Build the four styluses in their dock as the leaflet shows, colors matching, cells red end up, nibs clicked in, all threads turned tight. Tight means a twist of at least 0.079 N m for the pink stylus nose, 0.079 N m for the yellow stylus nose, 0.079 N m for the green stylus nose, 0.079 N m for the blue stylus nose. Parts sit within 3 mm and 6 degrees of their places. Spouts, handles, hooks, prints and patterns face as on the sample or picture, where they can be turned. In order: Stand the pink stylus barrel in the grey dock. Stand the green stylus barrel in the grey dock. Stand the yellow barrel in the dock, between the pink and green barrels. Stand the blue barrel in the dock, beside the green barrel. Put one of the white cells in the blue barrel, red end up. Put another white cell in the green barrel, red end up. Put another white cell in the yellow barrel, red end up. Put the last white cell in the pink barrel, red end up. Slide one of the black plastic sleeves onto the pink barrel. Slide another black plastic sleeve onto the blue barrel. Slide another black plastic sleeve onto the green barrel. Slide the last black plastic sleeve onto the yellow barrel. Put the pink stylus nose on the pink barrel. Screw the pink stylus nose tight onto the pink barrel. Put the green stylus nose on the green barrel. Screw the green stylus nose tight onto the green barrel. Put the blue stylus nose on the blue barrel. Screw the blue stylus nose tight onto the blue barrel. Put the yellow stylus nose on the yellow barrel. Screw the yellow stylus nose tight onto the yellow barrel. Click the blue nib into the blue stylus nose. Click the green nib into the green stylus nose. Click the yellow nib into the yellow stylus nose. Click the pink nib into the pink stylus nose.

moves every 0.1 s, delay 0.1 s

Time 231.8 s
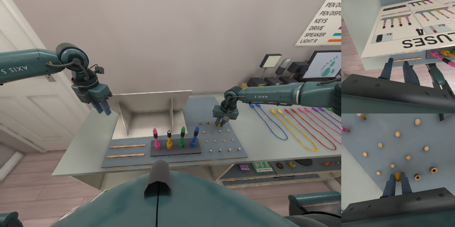C546 R569626353501600501401501516015e607534298 L432583331499600500596501472028e382524275 E496546

R478458489499486500500
R472463487499482500500
R470470487499481500500
R470476487500481500500
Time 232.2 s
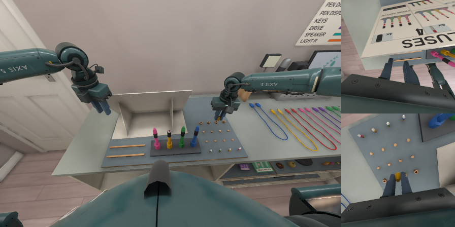C546 R559610348501600500400501495015e607527297 L432583331499600500596501472028e382524275 E496546

R470479487500481500500
R470481487500481500500e489487506
R470484487499482500500
R470486486499482500500
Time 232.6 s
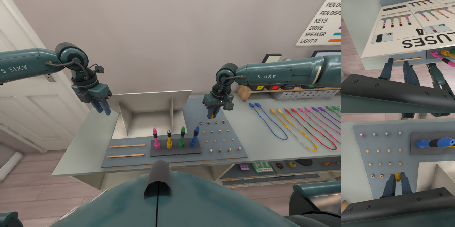C546 R546600342501600501406501467015e602522300 L432583331499600500596501472028e382524275 E496546

R470487486500481500500
R469488487500481501500
R470489487500481501500
R470491486500481500500
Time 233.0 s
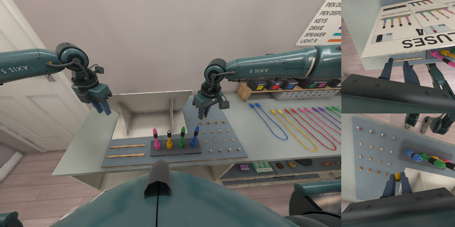C546 R535596337501600501417501445015e598520302 L432584331499600500596501472028e382524275 E496546

R470492487500481500500
R470493487500481500500
R470494487500481500500e478494509
R470496486500482500500e478493508
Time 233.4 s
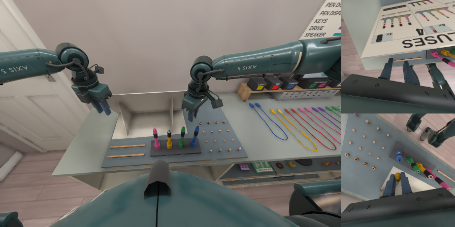C546 R522592331501600501436501423015e590518306 L432584331499600500596501472028e382524275 E496546

R470497487499482501500
R470499487499481501500
R471501487500481500500
R475504489500484500500
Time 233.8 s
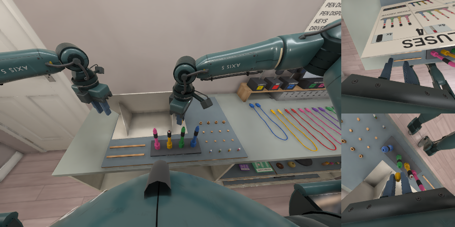C546 R507591325500600500463500407015e577517311 L432584331499600500596501472028e382524275 E496546

R479506491500487500500
R486509494500491501500
R491510496500495501500
R496507498500498500500
